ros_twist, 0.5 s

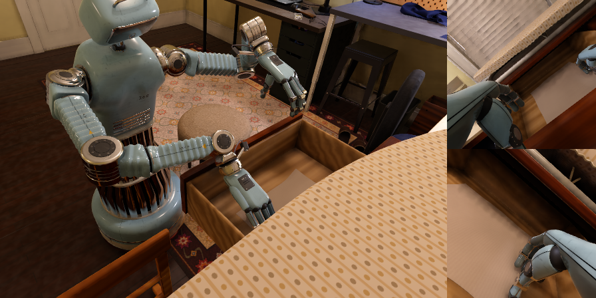R 717 57 716, 0 0 -100, 100 0 0, 40, tips 16 61 127, 25 117 127, 6 117 127, -11 118 122, -27 121 106. L 522 327 908, 0 0 -100, -100 -1 0, 108, tips 16 -23 126, 25 -155 127, 7 -155 127, -11 -156 122, -28 -156 103. Camera 999 -360 1393, -55 52 -65, 66 75 5

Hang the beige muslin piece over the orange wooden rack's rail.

right_twist: {linear: {x: 0.000, y: -0.001, z: -0.024}, angular: {x: 0.00, y: 0.00, z: 0.00}}
right_gripper: {position: 0.040}
right_thumb: {thumb_x: 0.000, thumb_y: 0.000, thumb_z: 0.000}
right_index: {index_x: 0.000, index_y: 0.000, index_z: 0.000}
right_middle: {middle_x: 0.000, middle_y: 0.000, middle_z: 0.000}
right_ring: {ring_x: 0.000, ring_y: 0.000, ring_z: 0.000}
right_little: {little_x: 0.000, little_y: 0.000, little_z: 0.000}
left_twist: {linear: {x: 0.000, y: 0.000, z: 0.000}, angular: {x: 0.00, y: 0.00, z: 0.00}}
left_gripper: {position: 0.108}
left_thumb: {thumb_x: 0.000, thumb_y: 0.000, thumb_z: 0.000}
left_index: {index_x: 0.000, index_y: 0.000, index_z: 0.000}
left_middle: {middle_x: 0.000, middle_y: 0.000, middle_z: 0.000}
left_ring: {ring_x: 0.000, ring_y: 0.000, ring_z: 0.000}
left_little: {little_x: 0.000, little_y: 0.000, little_z: 0.000}
